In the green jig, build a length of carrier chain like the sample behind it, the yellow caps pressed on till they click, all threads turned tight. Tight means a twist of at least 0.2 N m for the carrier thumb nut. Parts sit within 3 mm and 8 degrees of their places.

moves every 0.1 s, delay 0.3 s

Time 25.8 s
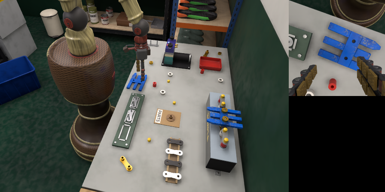C546 R500679477500600499481501598078e447521496

R510499556501484500500
R510499556502484499500
R510499556502484499500
R509499556502484500500
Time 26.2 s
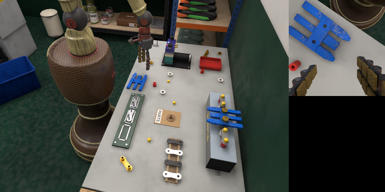C546 R504679501499600499458501591078e449521506

R510499556502484500500
R510499556502484500500
R510498556501483500500
R510498555501483500500
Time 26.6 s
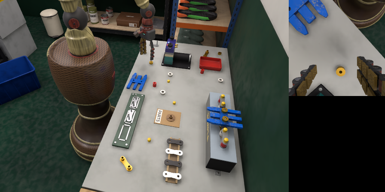C546 R508679525500600499438501578078e451521516

R510499555502484500500
R510499556502484500500
R510499556502484500500
R510500556502484500500
